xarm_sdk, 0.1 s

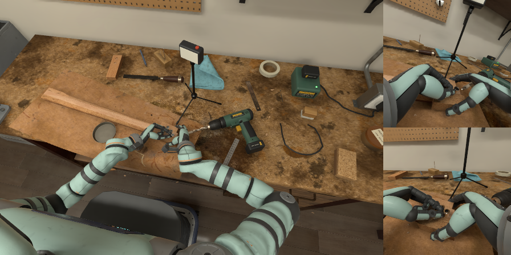R 423 -40 24, 16 69 -71, 97 -23 1, 67, tips 12 -1 105, 18 79 106, 3 79 106. L 416 -29 47, 14 -88 -45, -99 -16 0, 0, tips 13 -34 104, 14 -45 105, 5 -37 60. Base. Camera 119 -211 750, 44 12 -89, 20 -98 -4
right.set_servo_cartesian([423.4, -39.6, 24.0, 179.6, -44.9, 77.1])
right.set_gripper_position(706)
right.move_thumb(12.1, -0.7, 104.7)
right.move_index(17.6, 79.0, 105.6)
right.move_middle(3.2, 78.8, 105.6)
left.set_servo_cartesian([416.2, -28.5, 47.0, -180.0, -62.9, -81.0])
left.set_gripper_position(0)
left.move_thumb(12.6, -33.7, 104.2)
left.move_index(14.1, -45.3, 105.3)
left.move_middle(5.4, -36.7, 60.2)
base.move(0.0, 0.0, 0.0)

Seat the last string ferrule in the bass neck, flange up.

right.set_servo_cartesian([423.2, -39.8, 24.9, 179.3, -44.9, 77.4])
right.set_gripper_position(546)
right.move_thumb(14.2, 25.5, 104.0)
right.move_index(16.6, 59.8, 106.1)
right.move_middle(4.1, 70.0, 104.8)
left.set_servo_cartesian([416.8, -25.3, 45.6, -180.0, -63.0, -81.0])
left.move_thumb(12.6, -34.7, 104.2)
left.move_index(14.2, -44.8, 105.1)
left.move_middle(5.4, -36.7, 60.0)
base.move(0.0, -0.1, 0.0)
